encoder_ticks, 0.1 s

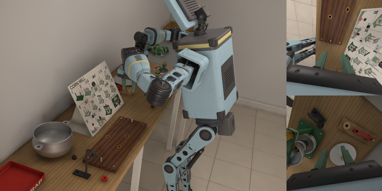R joints 103 22 -85 95 85 -94 -70, 480 -68 168, -1 0 -100, 62 79 0, 42. L joints 117 97 -85 135 -75 95 -43, 286 392 246, 2 -14 -99, 99 13 0, 42. Torso joints 469. Base. Camera -445 1727 1020, 38 -80 -47, -87 -48 10
3215,2302,1086,3127,3020,982,1253,42,3384,3151,1085,3582,1196,3129,1557,42,469,0,0,2048

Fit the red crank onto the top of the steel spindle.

3202,2239,1069,3046,2998,1007,1037,42,3404,3227,1031,3521,1152,3110,1586,42,469,0,0,2048
